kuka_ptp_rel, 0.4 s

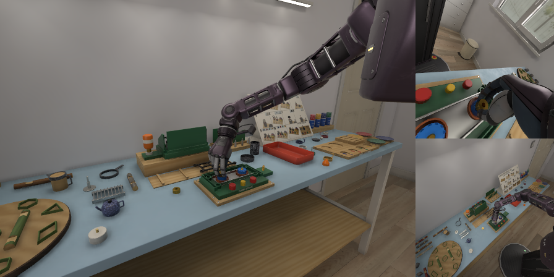R joints 51 53 -80 78 112 -56 -88, 433 -216 55, 0 0 -100, -7 100 0, 15, tips 8 26 104, 21 52 105, 5 56 105, -8 33 51, -17 33 46. Torso joints 753. Base. Camera 143 316 355, 52 -80 -29, -84 -55 -1

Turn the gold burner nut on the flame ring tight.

PTP_REL {A1 -1.83, A2 5.86, A3 -2.93, A4 11.45, A5 -12.45, A6 19.44, A7 31.82}
GRIP(0.5)
SET_thumb({thumb_x 3.5, thumb_y 1.0, thumb_z -0.8})
SET_index({index_x 0.2, index_y 1.2, index_z -0.3})
SET_ring({ring_x 0.1, ring_y 0.9, ring_z -3.2})
SET_little({little_x -1.0, little_y 1.8, little_z -2.8})
